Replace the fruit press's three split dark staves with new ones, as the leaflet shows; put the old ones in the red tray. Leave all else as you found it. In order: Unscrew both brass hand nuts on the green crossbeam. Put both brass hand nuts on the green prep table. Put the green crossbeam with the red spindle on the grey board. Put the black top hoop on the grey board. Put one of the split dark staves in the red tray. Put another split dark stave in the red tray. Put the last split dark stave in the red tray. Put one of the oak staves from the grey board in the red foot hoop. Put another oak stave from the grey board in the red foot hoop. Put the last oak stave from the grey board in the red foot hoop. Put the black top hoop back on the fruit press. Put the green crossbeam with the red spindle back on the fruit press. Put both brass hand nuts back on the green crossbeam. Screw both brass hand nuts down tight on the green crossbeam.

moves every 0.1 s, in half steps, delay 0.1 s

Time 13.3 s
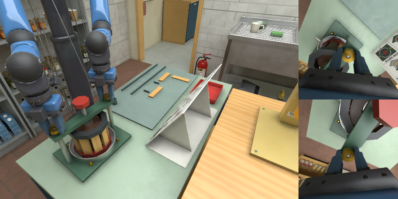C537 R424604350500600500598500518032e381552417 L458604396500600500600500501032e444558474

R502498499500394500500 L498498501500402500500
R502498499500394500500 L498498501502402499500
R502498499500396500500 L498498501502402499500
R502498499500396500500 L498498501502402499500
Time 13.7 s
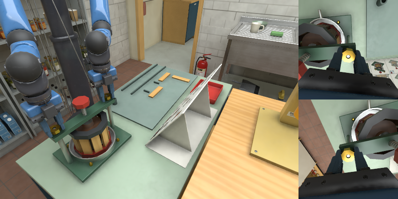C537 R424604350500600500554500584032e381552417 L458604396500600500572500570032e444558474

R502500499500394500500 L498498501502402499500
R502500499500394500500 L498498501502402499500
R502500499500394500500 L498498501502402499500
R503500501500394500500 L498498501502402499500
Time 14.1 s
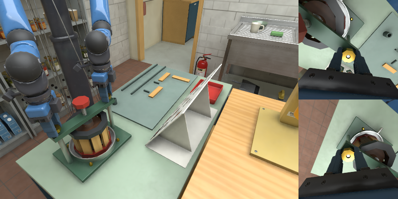C537 R424604350500600500477500597032e381552417 L458604396500600500504500600032e444558474

R503500501500394500500 L497498499502402499500
R503500501500394500500 L497498499500402500500
R503500501500394500500 L499498498500402500500
R503500501500394500500 L499498498500402500500
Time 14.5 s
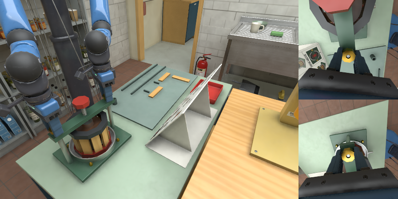C537 R424604350500600500413500549032e381552417 L458604396500600500434500575032e444558474

R501500502500394500500 L499498498500402500500
R501500502500402500515 L499498498500408500514
R501500502500440500511 L499498498500444500511
R501500502500480500500 L499498498500482500500
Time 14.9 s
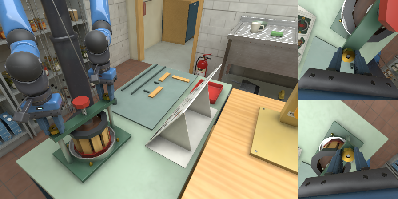C537 R425604350500600500404500473032e381552417 L458604396500600500401500511032e444558474

L500500500
hold
hold
R500498500500508500500 L499500503500508500500
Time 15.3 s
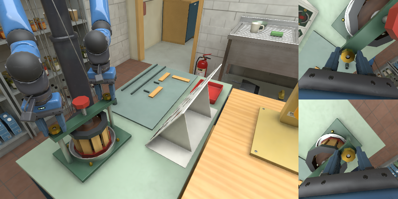C537 R425604350500600500407500464043e381552417 L458604396500600500400500503043e444557474

R500498500500544500500 L499500503500544500500
R497498499500582500500 L500500500500582500500
R498500501500598500500 L500498500500598500500
R500500500500602500500 L500498500500602500500
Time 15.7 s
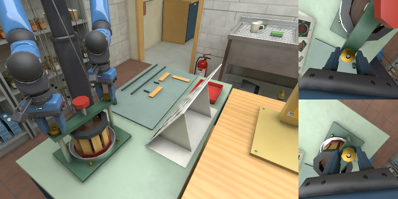C537 R425604350500600500400500496043e381552417 L458604396500600500407500536043e444558474

R500498500500602500500 L500500500500602500500
R500498500500600500500 L500500500500600500500
R501500502500602500500 L498498501500600500500
R500500500500602500500 L498498501500602500500
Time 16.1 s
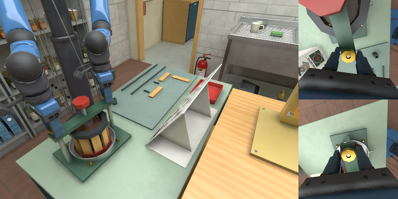C537 R425604350500600500427500568043e381552417 L458604396500600500459500591043e444558474

R500498500500600500500 L500500500500602500500
R498498501500602500500 L500500500500602500500
R500500500500602500500 L500498500502602499500
R500500500500600500500 L501498502502600499500
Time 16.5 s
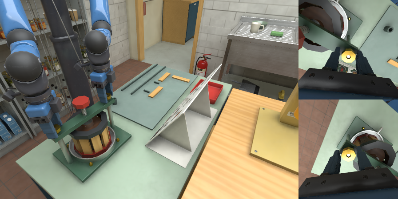C537 R425604350500600500497500600043e381552417 L458604396500600500536500593043e444558474

R500498500500602500500 L500500500501600502500
R499500503500602500500 L500500500501602502500
R501500502500600500500 L500498500500602500500
R500498500500600500500 L499500503500602500500
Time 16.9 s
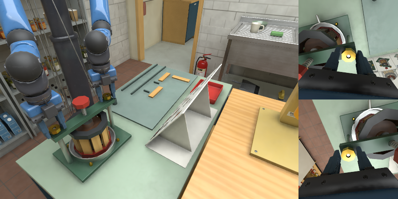C537 R425604350500600500568500573043e381552417 L458604396500600500591500541043e444557474

R500498500500602500500 L499500503500602500500
R498500501500602500500 L500500500500600500500
R500500500500602500500 L500500500500600500500
R500498500500602500500 L500498500500602500500
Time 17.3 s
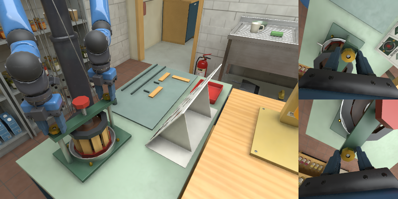C537 R425604350500600500600500504043e381552417 L458604396500600500594500465043e444557474

R500498500500600500500 L498498501500602500500
R498500501500600500500 L500500500500602500500
R498500501500602500500 L500500500500602500500
R500500500500602500500 L500498500500600500500
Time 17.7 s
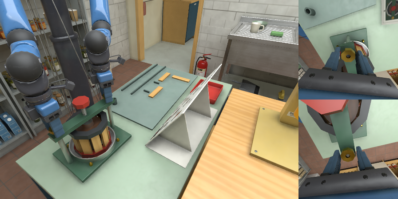C537 R425604350500600500573500432043e381552417 L458604396500600500541500409043e444557474

R500498500500602500500 L498498501500600500500
R501498502500602500500 L498500501500602500500
R501500502500600500500 L501500502500602500500
R500500500500594500500 L501500502500594500500
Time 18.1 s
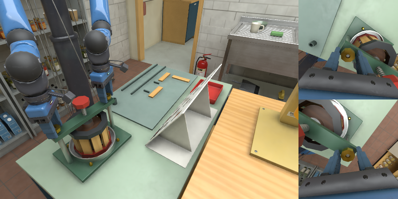C537 R425604350500600500503500400043e381552417 L458604396500600500464500407043e444557474

R500498500500558500500 L500500500500558500500
hold
R498500501498502501500
R498500501498500501481 L500498500500500500481
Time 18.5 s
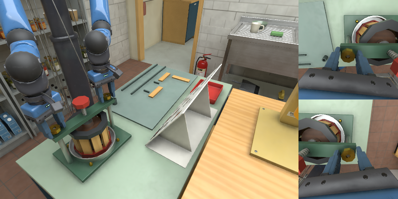C537 R425604350500600501459501409043e381552417 L458604396500600500427500432043e444557474

hold
hold
L499500503
hold
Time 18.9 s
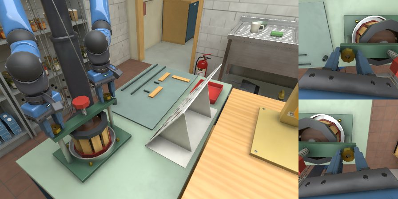C537 R425604350500600500459500409033e381552417 L458604396500600500427500432038e444557474

hold
hold
hold
R500498500500456500500 L498500501500456500500
R500498500502412499500 L498500501500412500500
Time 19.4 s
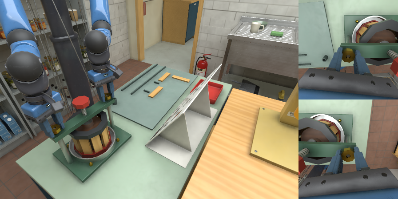C537 R425604350500600500464500407032e381552417 L458604396500600500430500428032e444557474

R500498500502400499500 L498500501500398500500
R500498500500400500500 L498500501500398500500
R500498500500398500500 L498500501500398500500
R500498500502398499500 L498500501500398500500
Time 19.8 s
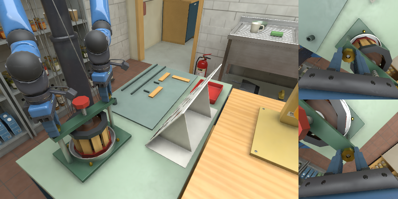C537 R425604350500600500539500408032e381552417 L458604396500600500500500400032e444557474

R500498500502398499500 L497500499500398500500
R500498500500398500500 L497500499500398500500
R500498500500398500500 L499500498499398498500
R500498500500398500500 L499500498500398500500
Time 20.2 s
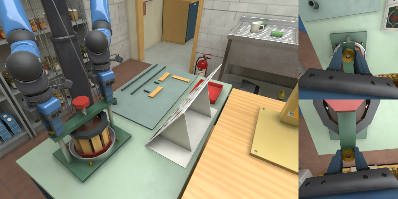C537 R425604350500600500593500463032e381552417 L458604396500600500571500429032e444557474

R502498499500398500500 L499500498500398500500
R502498499501398502500 L499500498499398498500
R502498499500400500500 L499500498500398500500
R502498499500398500500 L499500498500398500500
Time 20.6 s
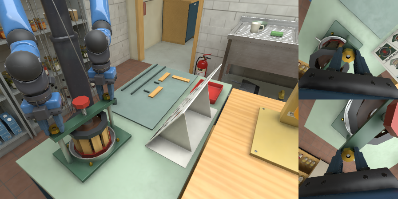C537 R424603350500600500592500539032e381552417 L458604396500600500600500500032e444558474

R502498499500398500500 L499500498500398500500
R502498499500398500500 L499500498500398500500
R502498499500398500500 L499500498502398499500
R502498499500398500500 L499500498502398499500
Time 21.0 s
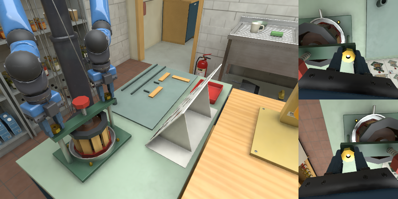C537 R424603350500600500537500593032e381552417 L458604396500600500571500571032e444558474

R502498499500398500500 L500500500500398500500
R502498499500400500500 L500500500500398500500
R502498499500400500500 L500500500502398499500
R502498499500398500500 L500500500500400500500
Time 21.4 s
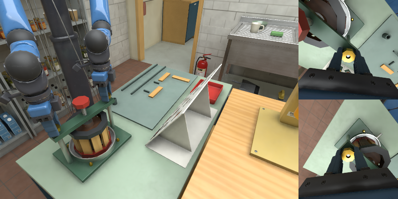C537 R424603350500600500461500592032e381552417 L458603396500600500499500600032e444558474

R502498499500398500500 L500500500500400500500
R502498499500398500500 L500500500500398500500
R500498500500398500500 L500500500500398500500
R500498500500398500500 L500500500500398500500
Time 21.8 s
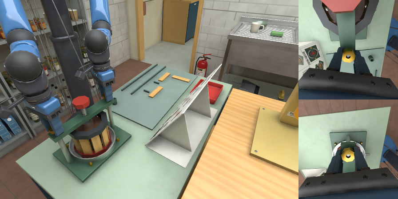C537 R424603350500600500407500538032e381552417 L458603396500600500429500571032e444558474

R500498500500398500500 L500500500500398500500
R500498500500406500514 L500500500500406500514
R500498500500442500511 L500500500500442500511
L500500500500480500500
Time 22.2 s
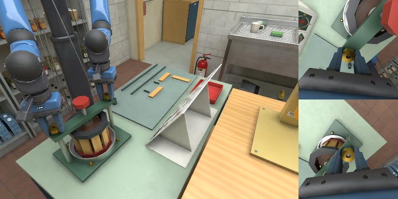C537 R425603350500600500405500468032e381552417 L458603396500600500400500507033e444558474

R500500500500498500500
R501500502500506500500 L500498500500508500500
R501500502500544500500 L498498501500544500500
R498500501500582500500 L498500501500582500500
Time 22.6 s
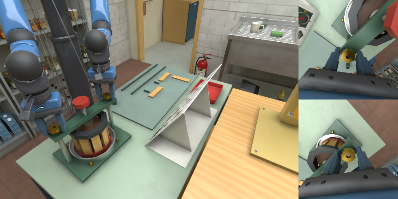C537 R425603350500600500404500471043e381552417 L458603396500600500401500510043e444557474

R498498501500598500500 L500500500500598500500
R500498500500602500500 L500500500500602500500
R500500500500602500500 L501498502500602500500
R500500500500602500500 L501500502500602500500
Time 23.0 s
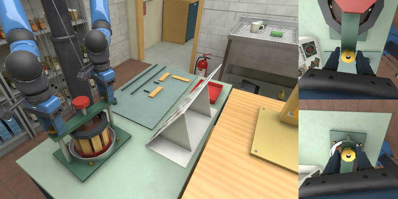C537 R425603350500600500410500544043e381552417 L458603396500600500434500575043e444557474

R500500500500602500500 L500500500500602500500
R501500502500602500500 L498498501500602500500
R499498503500600500500 L498498501500600500500
R498498501500600500500 L500500500500600500500
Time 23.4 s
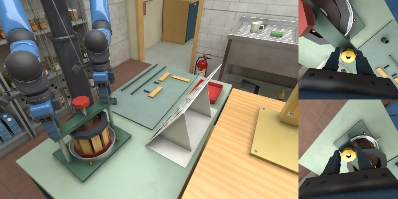C537 R425603350500600500468500595043e381552417 L458603396500600500507500600043e444558474

R500500500500602500500 L500500500500602500500
R500500500500602500500 L500498500500602500500
R500498500500602500500 L500498500502602499500
R500498500500602500500 L500500500502602499500
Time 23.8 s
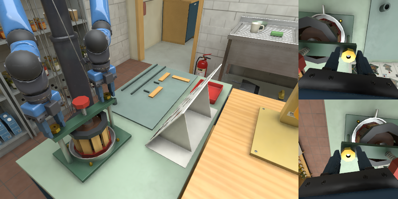C537 R425603350500600500544500590043e381552417 L458603396500600500575500566043e444558474

R500500500500602500500 L498500501500602500500
R498500501500600500500 L499500503500600500500
R498498501500600500500 L501500502500600500500
R501498502500602500500 L500498500500602500500
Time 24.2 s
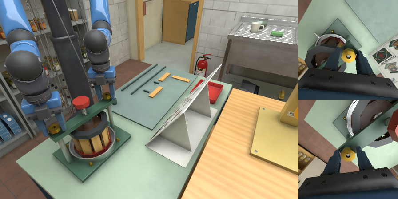C537 R425603350500600500595500533043e381552417 L458603396500600500600500493043e444558474

R501500502500602500500 L500498500500602500500
R500500500500602500500 L500498500500602500500
R500500500500602500500 L500500500500600500500
R500498500500600500500 L500500500500600500500
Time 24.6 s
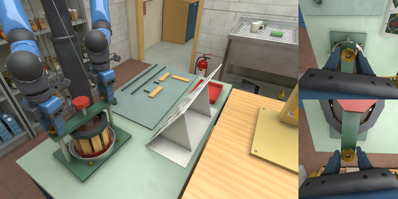C537 R425603350499600500590501456043e381552417 L458603396500600500566500425043e444558474

R498498501500600500500 L500500500500602500500
R498500501499602498500 L500498500500602500500
R500500500499602498500 L498498501500602500500
R500498500500600500500 L499500503500600500500
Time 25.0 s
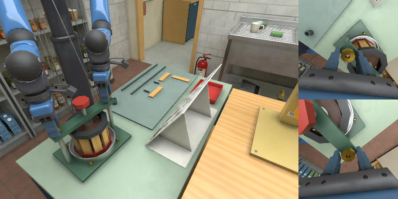C537 R425603350500600500532500405043e381552417 L458603396500600500493500400043e444557474

R500498500500602500500 L501500502500602500500
R501500502500594500500 L500500500500594500500
R501500502500558500500 L500498500500558500500
hold
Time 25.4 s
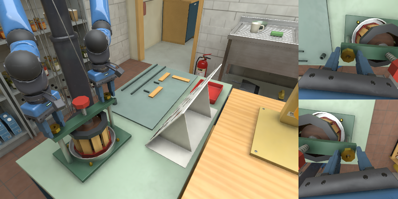C537 R425603350500600500462500407043e381552417 L458603396500600500430500429043e444557474

L500500500
R500500500500500500481 L500500500500500500481
hold
hold
R498498501 L498500501
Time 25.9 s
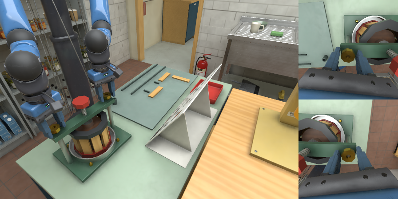C537 R425603350500600500459500409037e381552417 L458603396500600500427500432043e444557474

hold
hold
hold
hold
R500498500500456500500 L498500501500456500500
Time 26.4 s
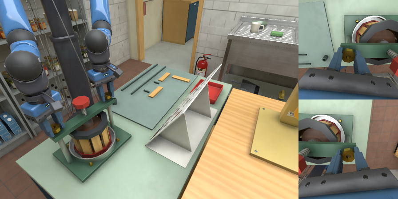C537 R425603350500600500459500409032e381552417 L458603396500600500427500432032e444557474

R500498500500412500500 L498498501500412500500
R500498500500400500500 L498498501500400500500
R500498500500398500500 L498498501500398500500
R499498498500398500500 L498498501500398500500
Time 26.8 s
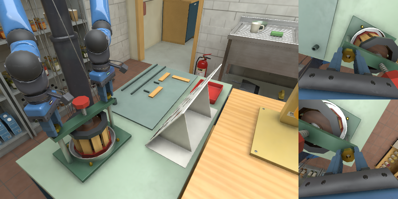C537 R425603350500600500511500401032e381552417 L458603396500600500471500404032e444557474

R499498498500400500500 L497498499500400500500
R499498498500400500500 L497498499500398500500
R499498498500398500500 L497498499499398498500
R499498498500398500500 L497498499500398500500
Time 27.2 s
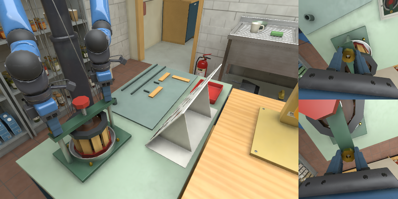C537 R425603350500600500578500437032e381552417 L458603396500600500548500412032e444557474

R499498498500398500500 L497498499500398500500
R501498497500398500500 L499498498500400500500
R501498497500398500500 L499498498500398500500
R501498497500398500500 L499498498500398500500
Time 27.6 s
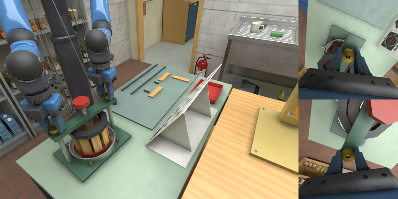C537 R424603351500600500599500510032e381552417 L458603396500600500596500471032e444557474

R501498497500398500500 L499498498500400500500
R502498499500398500500 L499498498500398500500
R502498499500400500500 L499498498500398500500
R502498499500400500500 L499498498500398500500
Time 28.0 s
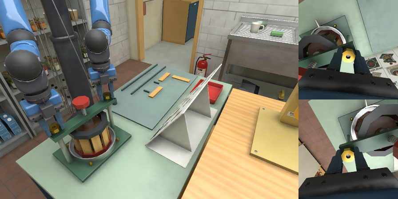C537 R424603350500600500563500578032e381552417 L458603396500600500588500547032e444558474

R502498499500398500500 L499498498500398500500
R502498499500398500500 L499498498500398500500
R502498499500398500500 L500498500500398500500
R503498501500398500500 L500498500500400500500
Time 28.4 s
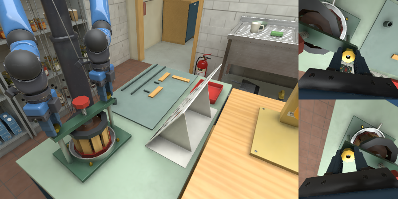C537 R424603350500600500490500599032e381552417 L458603396500600500528500596032e444558474

R503498501500398500500 L500498500500400500500
R503498501500398500500 L500498500500398500500
R503498501500398500500 L500498500500398500500
R503498501500398500500 L500498500500398500500
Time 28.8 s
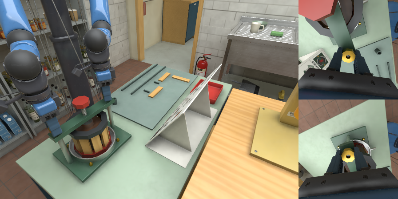C537 R424603350500600500422500563032e381552417 L458603396500600500453500588032e444558474

R501498502500398500500 L500498500500398500500
R501498502500398500500 L500498500500398500500
R501498502500406500514 L500498500500406500514
R501498502500442500510 L500500500500442500510
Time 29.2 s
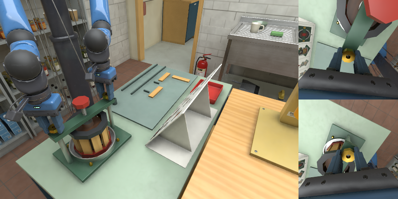C537 R425603350500600500401500489032e381552417 L458603396500600500404500528032e444557474

hold
hold
hold
hold
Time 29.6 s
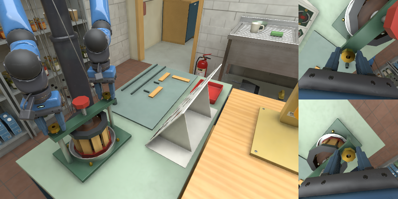C537 R425602350500600500407500464042e381552417 L458603396500600500400500503042e444557474

R498500501500508500500 L498498501500508500500
R498500501500544500500 L499498503500544500500
R500498500500582500500 L499500503500582500500
R500498500500598500500 L500500500500598500500
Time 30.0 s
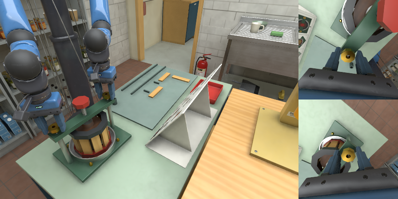C537 R425603350500600500401500487042e381552417 L458603396500600500404500527042e444557474

R500498500500600500500 L500500500500600500500
R500500500500600500500 L500498500500600500500
R500500500500602500500 L500498500500602500500
R501500502501602502500 L500498500500602500500
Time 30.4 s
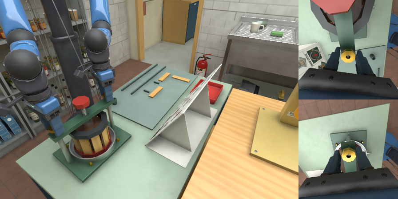C537 R425602350500600500420500561042e381552417 L458603396500600500450500587042e444557474

R499498503500602500500 L500500500500602500500
R500498500500602500500 L500500500500602500500
R500500500500600500500 L499500503500600500500
R500498500500600500500 L498498501500600500500
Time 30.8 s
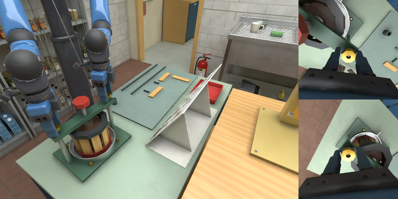C537 R425602350500600500487500599042e381552417 L458603396500600500526500596042e444557474

R498500501500602500500 L500498500502602499500
R500500500500602500500 L500500500502602499500
R500500500500602500500 L500500500501602502500
R500498500500602500500 L500500500501602502500
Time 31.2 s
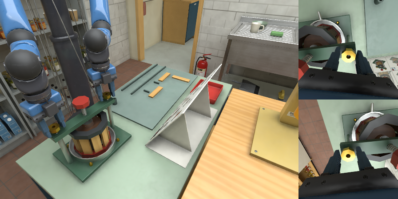C537 R425603350500600500561500580042e381552417 L458603396500600500587500550042e444557474

R498498501500602500500 L501498502500600500500
R498498501500600500500 L499500503500600500500
R501500502500600500500 L498500501500602500500
R500500500500602500500 L500500500500602500500
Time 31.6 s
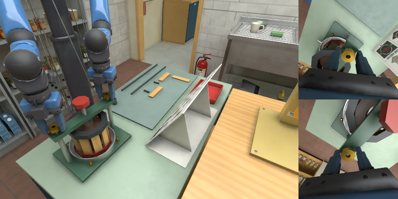C537 R425602350500600500599500513042e381552417 L458603396500600500597500474042e444557474

R500498500500602500500 L500498500500602500500
R500498500500602500500 L500498500500602500500
R500500500500600500500 L500500500500600500500
R500500500500600500500 L500500500500600500500
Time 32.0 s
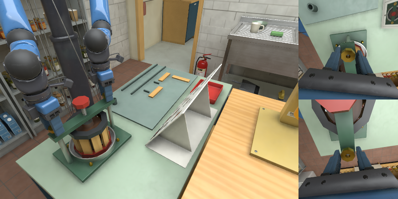C537 R425602350500600500579500439042e381552417 L458603396500600500550500413042e444557473

R501498502500594500500 L500498500500594500500
R499498503500558500500 L498498501500558500500
R498500501500520500500 L498500501500520500500
hold
